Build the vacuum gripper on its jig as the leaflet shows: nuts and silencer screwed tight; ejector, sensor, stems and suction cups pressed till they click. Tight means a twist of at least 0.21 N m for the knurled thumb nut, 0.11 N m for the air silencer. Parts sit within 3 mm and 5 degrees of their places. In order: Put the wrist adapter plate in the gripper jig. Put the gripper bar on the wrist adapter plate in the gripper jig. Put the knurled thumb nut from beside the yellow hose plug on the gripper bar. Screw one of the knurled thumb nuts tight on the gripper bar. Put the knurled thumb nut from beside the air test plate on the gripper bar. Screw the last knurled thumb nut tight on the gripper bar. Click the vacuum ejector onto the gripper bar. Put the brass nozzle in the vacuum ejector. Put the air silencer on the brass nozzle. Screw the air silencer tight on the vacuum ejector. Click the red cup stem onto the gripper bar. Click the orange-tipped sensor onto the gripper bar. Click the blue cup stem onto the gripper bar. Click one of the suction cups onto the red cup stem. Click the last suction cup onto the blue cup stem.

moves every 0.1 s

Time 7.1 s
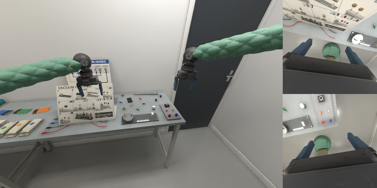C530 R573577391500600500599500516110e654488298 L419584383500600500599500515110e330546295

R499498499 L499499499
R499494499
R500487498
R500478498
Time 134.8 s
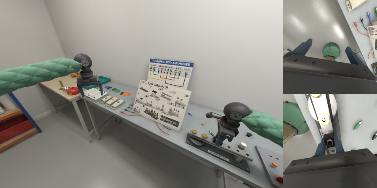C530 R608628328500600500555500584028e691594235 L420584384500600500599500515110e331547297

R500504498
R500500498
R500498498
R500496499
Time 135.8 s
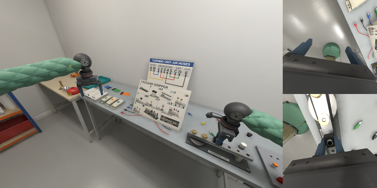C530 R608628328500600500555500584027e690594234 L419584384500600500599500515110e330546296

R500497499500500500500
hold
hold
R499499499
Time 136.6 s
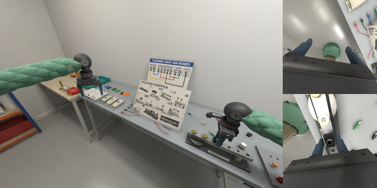C530 R608627328500600500555500584040e690594235 L419584384500600500599500515110e330546296

R500484498
R502480498
R505481496e501495503
R515485491
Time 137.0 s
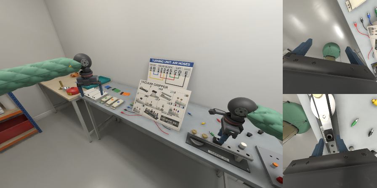C530 R609621327500600500555500584040e690594235 L419584384500600500599500515110e330546296

R526490486500500500490
R537495482
R543499479
R550504476e483529453
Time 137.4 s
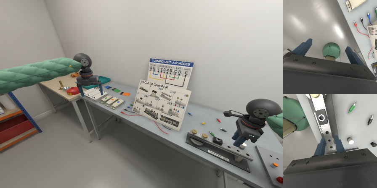C530 R625619320499600500555500584030e685607220 L419584384500600500599500515110e330546296

R553507474e482524450
R556509473e481519451
R560511471
R559511471
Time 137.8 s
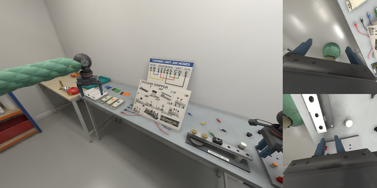C530 R649624309499600500555500584030e676617198 L419584384500600500599500515110e330546297

R558512472
R555513474
R549513477
R538512482
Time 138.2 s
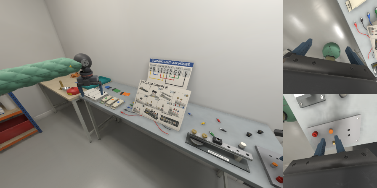C530 R670629299499600500555500584030e668621183 L419584384500600500599500515110e330547297

R529511486
R519508490
R513505493
R508503496
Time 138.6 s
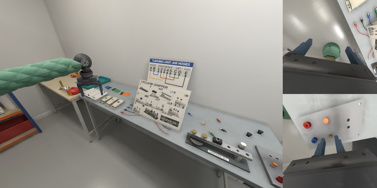C530 R677633295499600500555500584030e665622178 L419584385500600500599500515110e330547297

R504502497500500499500
hold
hold
hold
R500506499
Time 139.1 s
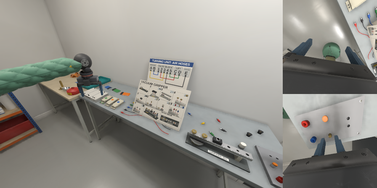C530 R678634295500600500555500584030e665622177 L419584385500600500599500515110e330547297

R501513499
R501516498
R500512498
R499506499
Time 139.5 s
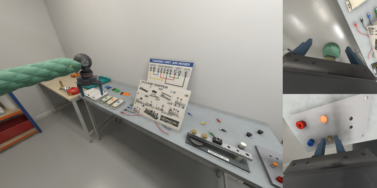C530 R679640295500600500555500584030e663623175 L419584385500600500599500515110e330547297

hold
hold
R499498499500500500470
hold
hold
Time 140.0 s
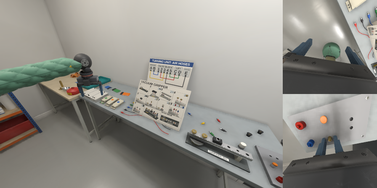C530 R679640295500600500555500584024e663623175 L419584385500600500599500515110e330547297

hold
hold
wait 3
R499491499
R499484499
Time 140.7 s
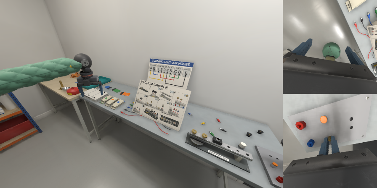C530 R679639295500600500555500584011e663623176 L419584385500600500599500515110e330547297

R494478501
R488475505
R477473510e514492518
R466475515e518487522
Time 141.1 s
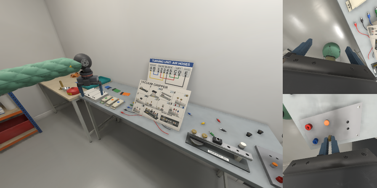C530 R675631296500600500555500584011e666621180 L419584385500600500599500515110e330547297

R458476518e524473521
R453478520e526471526
R448479522e525478535
R444481524e524484546
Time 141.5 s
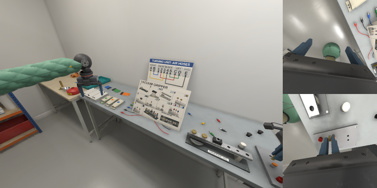C530 R655621306501600500555500584011e676612190 L419584384500600500599500515110e330547297

R442482526e524483553
R442484526e524477556
R440484526e524471561
R441486525e522465564
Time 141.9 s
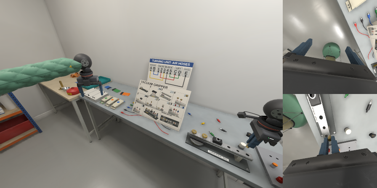C530 R632615317501600500555500584011e685603211 L419584384500600500599500515110e330547297

R448491523e518464560
R453496520
R464501515e509476542
R474503510e505482532
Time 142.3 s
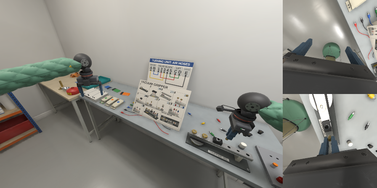C530 R613614325501600500554500584011e691591231 L419584384500600500599500515110e330546296

R483503507e503486523
R487502505
R492502502
R496502500
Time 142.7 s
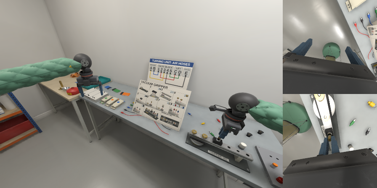C530 R608616328500600500555500584011e692587237 L419584384500600500599500515110e330546296

hold
hold
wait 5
R500499498
R501501498
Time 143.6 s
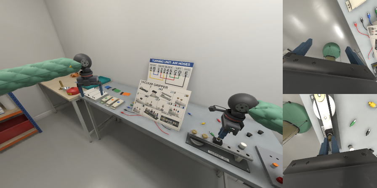C530 R608616328500600500555500584011e692587237 L419584384500600500599500515110e330546296

R500503498
R499504499
R499504499
R500503499
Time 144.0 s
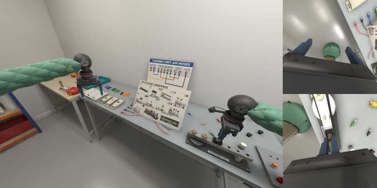C530 R608618328500600500555500584011e692588237 L419584384500600500599500515110e330546296

R500504499
R499504499
R499504499
R499504499
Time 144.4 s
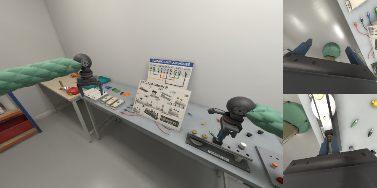C530 R608621328500600500555500584011e692588236 L419584384500600500599500515110e330546296

R499504499
R499503499
hold
hold
R500499499500500500515
